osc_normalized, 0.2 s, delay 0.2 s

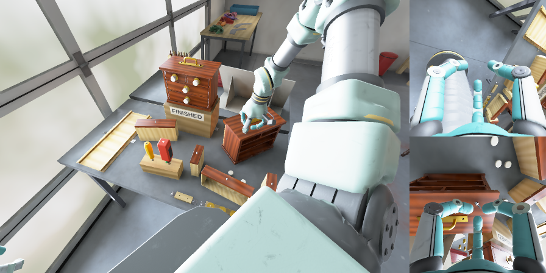R 357 -523 1012, 7 4 -100, 68 73 8, 20, tips 0 -18 133, 15 9 133, -15 9 133. L 405 269 1050, 28 -14 -95, 95 -8 29, 43, tips 0 30 147, 26 -15 147, -26 -15 147. Base. Head -40 47. Camera 86 -52 1510, 52 -44 -73, -64 -77 0

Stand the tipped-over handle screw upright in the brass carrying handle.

[0.015, 0.002, -0.007, -0.021, 0.018, 0.363, 0.73, 0.000, 0.000, 0.000, 0.000, 0.000, 0.000, 0.000, 0.000, 0.000, 0.000, 0.000, 0.000, 0.000, 0.000, 0.000, 0.39, 0.000, 0.000, 0.000, 0.000, 0.000, 0.000, 0.000, 0.000, 0.000, 0.000, 0.000, 0.000, 0.000, 0.000]
